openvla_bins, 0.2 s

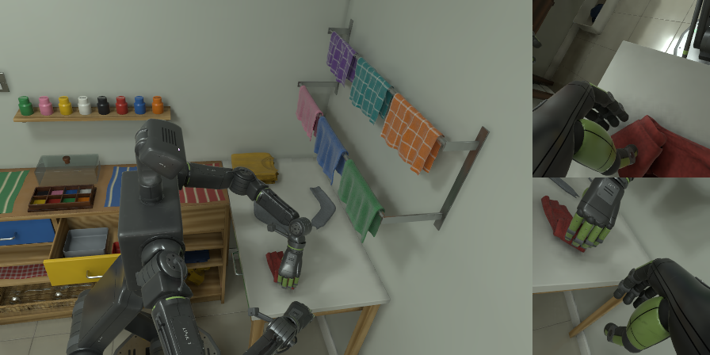R 88 465 1254, 4 64 76, 52 -67 53, 34, tips 15 22 124, 21 71 125, 4 71 125, -13 72 122, -28 74 109. L 68 374 1463, -3 65 76, 31 -72 63, 33, tips 15 -24 124, 21 -71 126, 4 -72 125, -13 -72 121, -27 -74 109. Base. Camera 1383, 10 -79 -60

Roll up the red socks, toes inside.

128 128 128 128 128 128 91 128 128 128 128 128 128 128 128 128 128 128 128 128 128 128 127 136 134 129 129 127 89 128 128 128 128 128 127 128 128 128 128 128 128 128 128 128 128 128 128
